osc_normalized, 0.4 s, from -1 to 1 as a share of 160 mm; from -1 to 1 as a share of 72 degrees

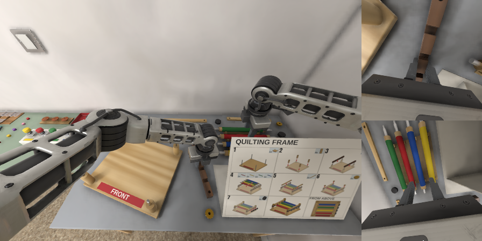R 461 -283 161, 10 -18 -98, -99 3 -11, 38. L 386 -88 17, 0 0 -100, 19 -98 0, 21. Base. Head 0 45. Camera 121 0 559, 71 0 -71, 0 -100 0

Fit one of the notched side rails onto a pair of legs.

[0.000, 0.000, 0.000, 0.000, 0.000, 0.000, 0.32, 0.034, 0.115, 0.392, 0.000, 0.000, -0.007, 1.00, 0.000, 0.000, 0.000, 0.000, 0.000]
